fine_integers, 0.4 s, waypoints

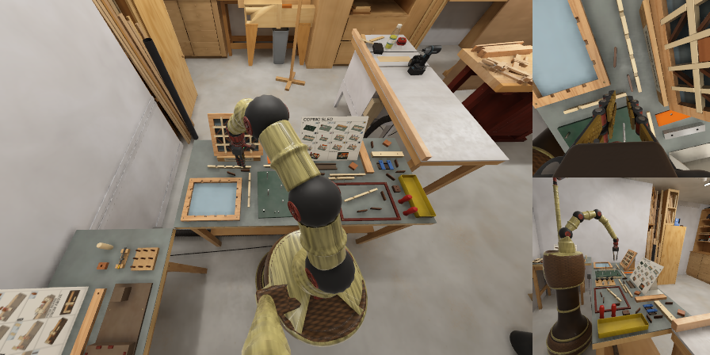R 667 186 1008, 0 -1 -100, 89 -45 0, 21. Base. Camera 46 180 1884, 48 -11 -87, -22 -98 0
66745,18569,100802,26668,16487,-66,2145,0,0,0

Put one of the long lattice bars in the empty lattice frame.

75243,31907,94329,24575,19534,97,2146,-6,0,1
